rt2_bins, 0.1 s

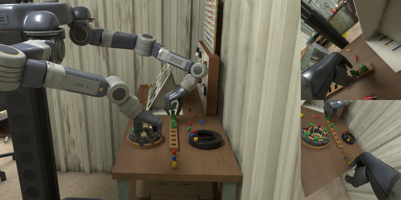R 416 -277 119, 0 0 -100, 82 58 0, 13, tips 15 27 124, 15 67 126, 6 43 74, -10 40 66, -21 39 60. L 506 140 59, 0 0 -100, 100 1 0, 14, tips 15 -26 125, 15 -67 126, 6 -43 75, -10 -41 66, -22 -39 59. Base. Camera 489 -1177 583, -6 94 -33, 100 6 -1

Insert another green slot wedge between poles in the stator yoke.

0 128 128 128 128 128 128 222 128 128 128 128 128 128 128 128 128 128 128 128 128 128 128 128 128 128 128 128 128 241 128 128 128 128 128 128 128 128 128 128 128 128 128 128 128 128 128 128
